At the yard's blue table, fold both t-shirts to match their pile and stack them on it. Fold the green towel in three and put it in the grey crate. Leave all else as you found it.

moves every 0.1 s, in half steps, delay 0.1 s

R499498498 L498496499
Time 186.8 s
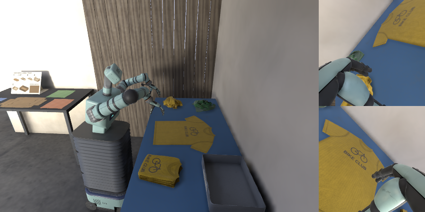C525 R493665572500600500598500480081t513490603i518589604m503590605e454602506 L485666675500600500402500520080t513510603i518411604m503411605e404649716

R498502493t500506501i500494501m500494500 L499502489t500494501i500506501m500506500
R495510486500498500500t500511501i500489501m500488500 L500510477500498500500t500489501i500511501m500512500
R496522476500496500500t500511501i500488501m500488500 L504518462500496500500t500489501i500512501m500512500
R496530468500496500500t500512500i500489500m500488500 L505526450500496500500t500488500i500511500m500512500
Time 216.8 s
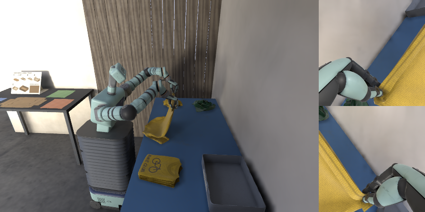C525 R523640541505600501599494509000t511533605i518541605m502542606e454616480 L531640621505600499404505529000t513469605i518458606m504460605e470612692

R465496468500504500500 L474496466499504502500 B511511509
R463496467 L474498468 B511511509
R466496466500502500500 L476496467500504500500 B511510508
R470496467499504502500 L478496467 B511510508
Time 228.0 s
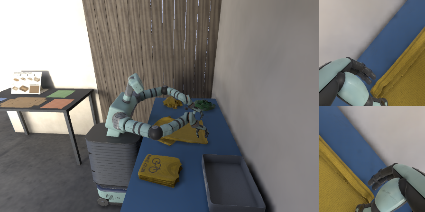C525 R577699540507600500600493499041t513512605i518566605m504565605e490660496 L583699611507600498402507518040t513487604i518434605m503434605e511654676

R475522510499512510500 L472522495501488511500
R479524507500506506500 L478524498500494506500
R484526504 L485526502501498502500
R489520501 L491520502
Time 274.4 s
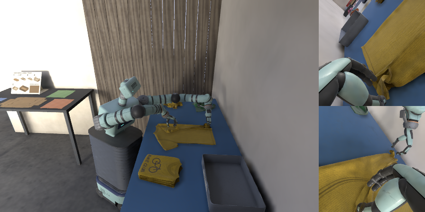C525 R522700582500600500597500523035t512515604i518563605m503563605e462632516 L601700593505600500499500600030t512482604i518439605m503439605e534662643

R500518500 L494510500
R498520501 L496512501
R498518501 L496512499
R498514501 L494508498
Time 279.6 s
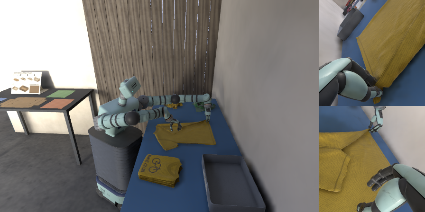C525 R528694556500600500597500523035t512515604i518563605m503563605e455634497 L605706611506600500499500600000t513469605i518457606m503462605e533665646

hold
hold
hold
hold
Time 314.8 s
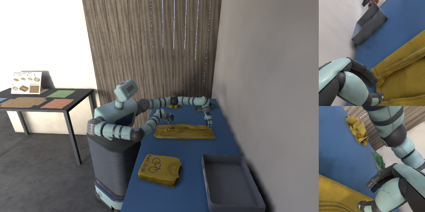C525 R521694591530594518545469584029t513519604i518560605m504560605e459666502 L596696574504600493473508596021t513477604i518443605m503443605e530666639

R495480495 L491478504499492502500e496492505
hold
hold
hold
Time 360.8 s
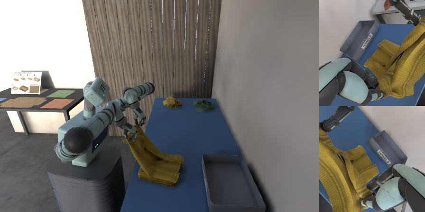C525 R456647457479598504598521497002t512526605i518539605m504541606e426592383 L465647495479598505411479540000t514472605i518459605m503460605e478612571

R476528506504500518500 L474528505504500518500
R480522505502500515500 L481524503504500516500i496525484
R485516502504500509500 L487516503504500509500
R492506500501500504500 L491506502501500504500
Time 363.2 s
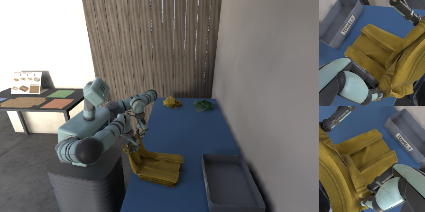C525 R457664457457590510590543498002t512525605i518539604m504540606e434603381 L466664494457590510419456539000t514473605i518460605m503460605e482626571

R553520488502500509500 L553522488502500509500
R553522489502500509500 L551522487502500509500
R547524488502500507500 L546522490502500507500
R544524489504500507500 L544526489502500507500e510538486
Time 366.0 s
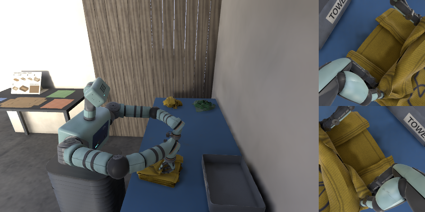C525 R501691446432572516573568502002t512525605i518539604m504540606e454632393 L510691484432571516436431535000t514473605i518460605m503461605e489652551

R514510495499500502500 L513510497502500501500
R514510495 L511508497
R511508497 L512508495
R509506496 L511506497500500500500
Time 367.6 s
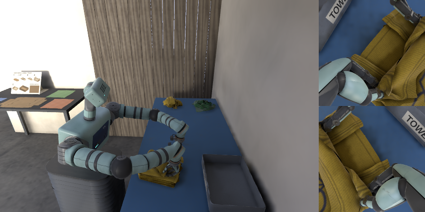C525 R506695445431571516572569502003t512526605i518540605m503542606e457636397 L515695483431571516437431534001t514472605i519458605m503458604e489654546

Rt500490500i499521500m500519499 Lt498513500i499480500m501484500
Rt500488500i499516499 Lt498513500i499486499m500486500
Rt500495500i499505500 Lt499505500i499495499
R500498500t500499500 Lt500501500i499500500m500493501
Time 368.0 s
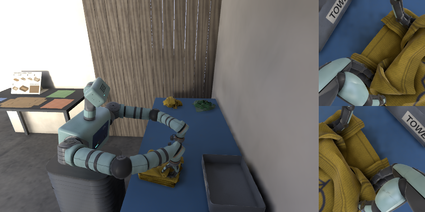C525 R505695445431571516572569502031t513517604i518563605m503559604e457636397 L515695483431571516437431534030t512483604i518438605m504442604e489654546

Ri500497500 Lt500498500i500501500m500494501
Ri500498500m500504501
Rt500501500 Lm500494501
R500498500 L501498498
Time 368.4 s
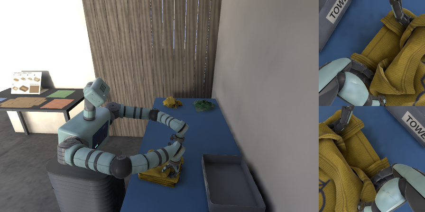C525 R506695445431571516572569502030t513517605i518561605m503560604e457636397 L515695483431571516437431534029t512482604i518439605m504441604e489654546

R502498499m500504502 L502498499
R504498499 L504498499
R504498499 L506498500
R507496498m500504501 L507498498m500494501
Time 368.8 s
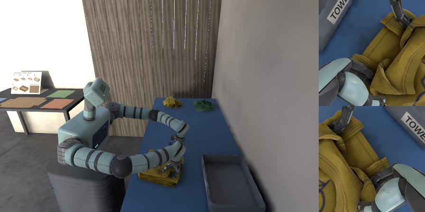C525 R507695445431571516572569502030t513518605i518561605m504560605e457636397 L516695482431571516437431534030t512482604i518439605m504440605e489654545

R509496498 L509496498m500495502
R511496499501500498500 L511496497499500498500
R516494496500500494500 L516496496497500495500
R527492493498500491500 L526492495498500491500m499497501
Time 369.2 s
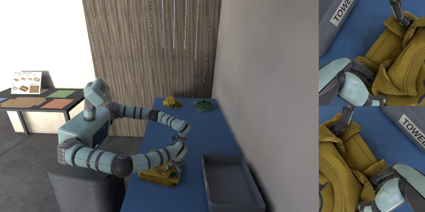C525 R509694444432572516573568503031t513518605i518561605m504562606e458637399 L518694482432572516436432535031t512482604i518439605m504438606e489653543

R534490491497500489500 L533490492499500489500
R533490492497500489500m500500499 L533490492497500487500
R524486494496500484500m500498499 L524486494496500484500m500501499
R509482498496500478500m500497499 L509482498495500480500m500503499
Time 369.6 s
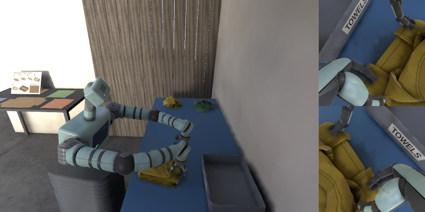C525 R516693443437576515577564501032t513518605i518561605m504564606e459637402 L525693480437576515431437536032t512482604i518439605m503435607e489652539

R496476501495500474500 L498474501495500474500m500504499
R491468502494500469500 L493468502494500469500
R491460502492500469500 L491460502492500467500
R489456501492500469500 L489456501492500467500e497502534
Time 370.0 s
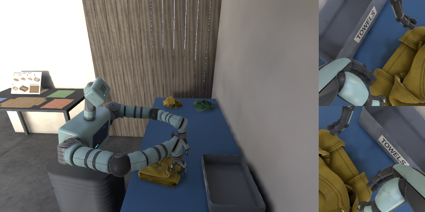C525 R518688442456589510590544498030t513518604i518561605m504561605e456632395 L527688480456589511419455538030t512482604i518439605m503439605e489651546

R489458501493500471500 L489458501493500473500
R491466502496500478500 L489464501495500480500
R494476500497500487500 L491476502497500487500
R496488501 L496488501
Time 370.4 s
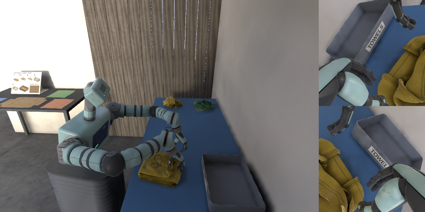C525 R517681442473596506596527497030t513518604i518561605m504561605e451625389 L526681480473596507413472540030t512482604i518439605m503439605e488650553

hold
hold
hold
hold
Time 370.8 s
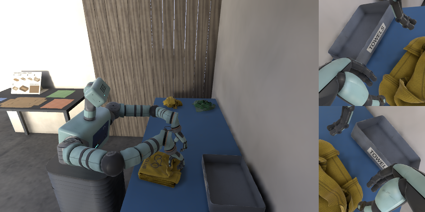C525 R517680443475597506597525497030t513518604i518561605m504561605e451624389 L526680480475597506412474540030t512482604i518439605m503439605e488650554

hold
R496496501
hold
hold
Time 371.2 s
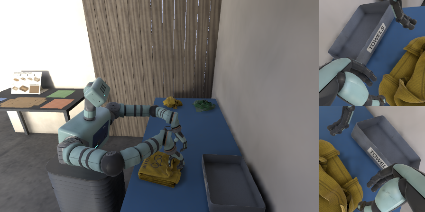C525 R516680443475597506597525497030t513518604i518561605m504561605e451624389 L526680480475597506412474540030t512482604i518439605m503439605e488650554

R475502510501496496500 L471502498497504495500
R447508519500490492500 L443508497496510491500
R427512526499486487500 L421514495495514488500
R417518531500484485500 L408518494495516488500
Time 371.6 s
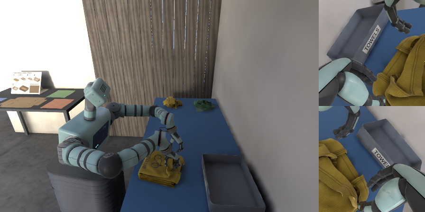C525 R509681445479598504598521502030t513518604i518561605m504561605e449624386 L518681480480598505413480545030t512482604i518439605m503439605e488652557

R421522530500484485500 L412520495495518486500
R433522525500484485500 L426522497494518486500e486536519
R452522518500484485500 L447522498493516488500e486540515
R466524511499486487500 L463524500495512488500
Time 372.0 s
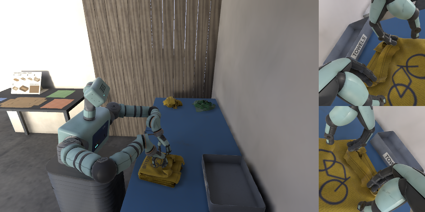C525 R494686451491600502599509514030t513518604i518561605m504561605e445625381 L501687479491600502418492557030t512482604i518439605m503439605e485657563

R476526506498492491500 L475528501498508491500
R482528504498498493500 L483528502499504496500
R489526503499500496500 L489526503499500496500
R491522502499500496500 L491520504499500496500
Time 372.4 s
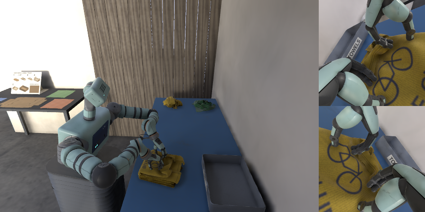C525 R490693453498600500598502518030t513518604i518561605m504561605e445630379 L496693479497600501421498561030t512482604i518439605m503439605e483664566

R496512501 L496512501499500498500
R502504499 L502504499499500498500
R513500497501500498500 L513500497
R522498494e503498505 L522498496
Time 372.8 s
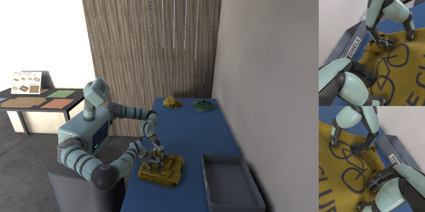C525 R490696453499600500598501519030t513518604i518561605m504561605e445632379 L496696479500600500421500561030t512482604i518439605m503439605e481667566

R533498492e505498505 L531498492
R540496490 L540498490
R546498490 L546498490
R551498489 L551496489
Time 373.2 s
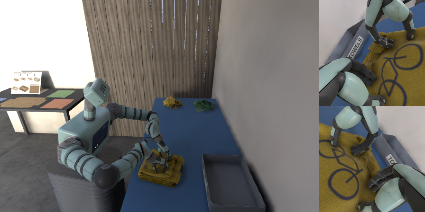C525 R497696451500600500598500519030t513518604i518561605m504561605e446632380 L503696477500600500421500561030t512482604i518439605m503439605e482667565

R551496489 L553496489
R553496488 L553498488
R553496488m500500501 L553498488
R551498489 L551496489
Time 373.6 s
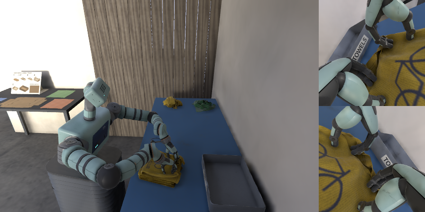C525 R510696448500600500598500519030t513518604i518561605m504560605e448634382 L517696474499600500421499561030t512482604i518439605m503440605e483667561

R546498490 L544496489
R540496490 L539496492
R531496492 L531496492
R522496494 L524496494
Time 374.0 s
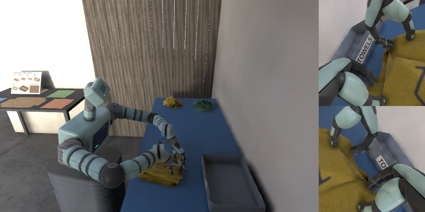C525 R520696446500600500598500519030t513518605i518560605m504560606e450635385 L526696472499600500421499561030t512482604i518439605m503440605e485666556

R515488498499500502500m500500499 L515488498501500502500
R509474498500500506500 L509474498503500505500
R504452499502500509500 L504452499502500507500
R502438499502500509500 L502438499502500509500
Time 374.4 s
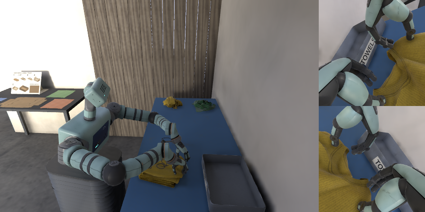C525 R524692445496600501598504519030t513518605i518560605m504560605e451635387 L531693471496600501421496561030t512482604i518439605m503440605e486664553

R500444500502500507500 L500444500500498506500
R500460500 L498460499501500504500
R500478500499500502500 L500478500
R498492499
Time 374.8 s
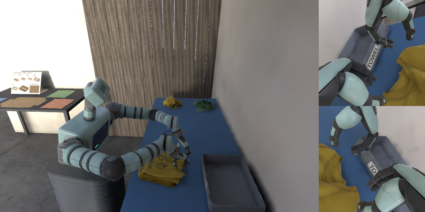C525 R525682445492600502598507519030t513518605i518560605m504560605e451629388 L531683471492600502421492561030t512482604i518439605m503440605e488656551

L498496501
L496496501
hold
hold
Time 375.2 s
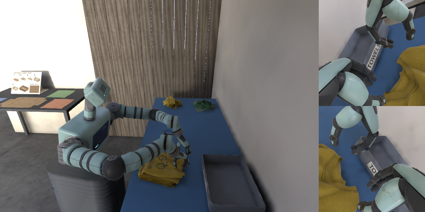C525 R525682445492600502598508519030t513518605i518560605m504560605e451629388 L531682471492600502421492561030t512482604i518439605m503440605e488656550

R480496505e495490496 L480496505500498500500
R458494509501502498500 L459496512499498498500
R438492514499502496500 L441492519
R425494517499502496500 L427492524499498498500
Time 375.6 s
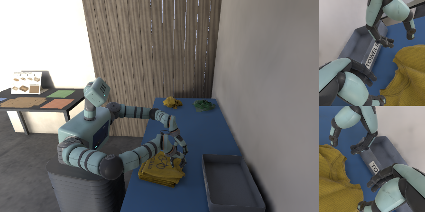C525 R519682446493600502598507518030t513518605i518560605m504560605e449626387 L525682472493600501420494560030t512482604i518439605m503440605e487656553

R422492520499500496500 L421492524499498496500
R422492518499500498500 L421494522501498496500
R421494518499502498500 L423494523501498498500e492498529
R421494518499502498500 L423492525499498498500e493498527
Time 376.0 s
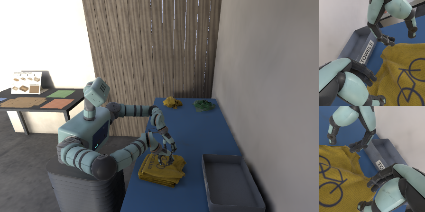C525 R502681450497600501599503517030t513518605i518560605m504560605e445622382 L509681478497600501419497559030t512482604i518439605m503440605e486655562

R420492520499502498500 L421492524499498496500
R422492518499502498500 L423492523
R438492514499502498500 L439492517501500498500
R458496509 L459496512
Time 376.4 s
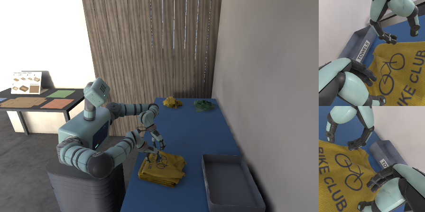C525 R486680454500600500599500515030t513518605i518560605m504560605e442618380 L493680483500600500418500558030t512482604i518439605m503440605e484653568

R478498504500500500500 L479496507
R493498502 L493496502
hold
hold
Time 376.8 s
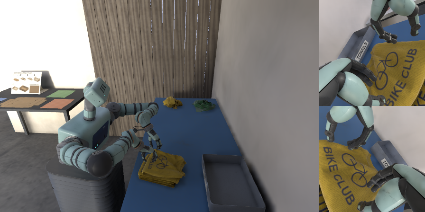C525 R482680455500600500599500515030t513518605i518560605m504560605e442617381 L489680484500600500419500558030t512482604i518439605m503440605e484651570

R502512501 L500512500
R506528502 L506528500
R508542500 L510542501
R510548501 L510548501
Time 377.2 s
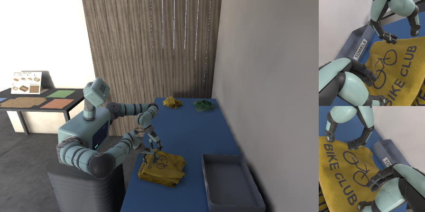C525 R483684455500600500599500515030t513518605i518560605m504560605e443619381 L490684484500600500419500558030t512482604i518439605m503440605e484654570

R506542502 L504542501
R500532500 L500532500
R498526499 L498526499
R498524501 L498524499e490530499
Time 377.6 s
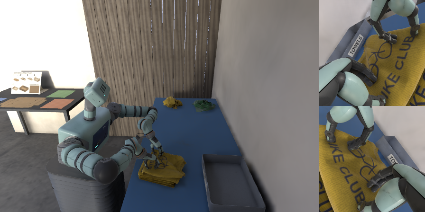C525 R485694455500600500599500515030t513518605i518560605m504560605e446626381 L492694484500600500419500558030t512482604i518439605m503440605e482661571

R498518501 L498518501
R496512499 L496512501
R494506500 L494506500
R489502501 L489500501500498500500m501500500
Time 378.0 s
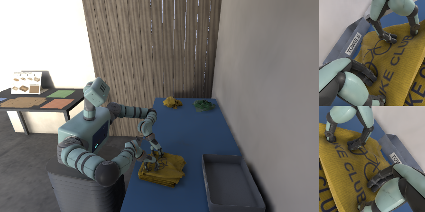C525 R484697455501600500599499515030t513518604i518560605m504560605e447630382 L492697484500600500419500558030t512481604i518439605m503439605e480666571

R482502504499498502500 L481500503t501501501i500501501
R476500506m500501501 L474500505
R471500507 L469500506
R469500506500498500500 L469500508t501503501
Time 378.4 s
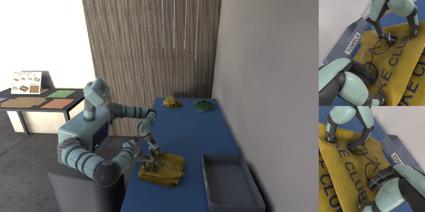C525 R482697456500600500599500516030t512519604i517562605m504561605e447630382 L489698485500600500418500557029t512480604i518438606m504439605e480666572

R472500505i501498500m500499500 L469498506500498500500t501504500m500501500
R474500505t501498500i501497500 L474498505
R481498503 L482496504i500502500
R489494503e501490504 L491490502i500502499m500502500
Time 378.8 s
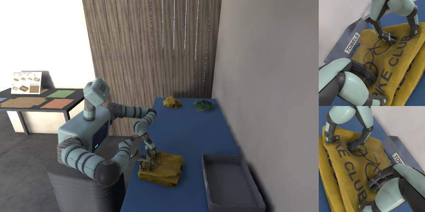C525 R477697457501600500599499517030t512519604i518562606m504562606e447630382 L483698486501600500417501556031t513482605i518438606m504439605e480666572

R493476502i500497500m500498500 L494474500t500499500i500503499
R494456500 L496456501500502500500
R496438501500502500500i500499500m500499500 L498440499i500499500m499500500
R498430501t499500501i500501500 L500430500
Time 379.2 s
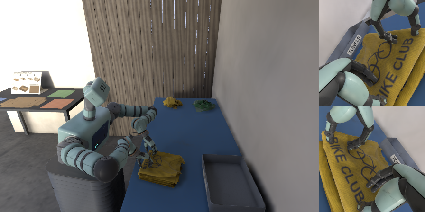C525 R475691457500600500599500516029t513517604i518559606m504560606e446625382 L482691487500600500418501557029t513483605i518441605m504440605e481661571

R498440499t499501500m500501500 L498440499m500499500
R498458499 L498458499
R498476499 L498476499502502501500
hold
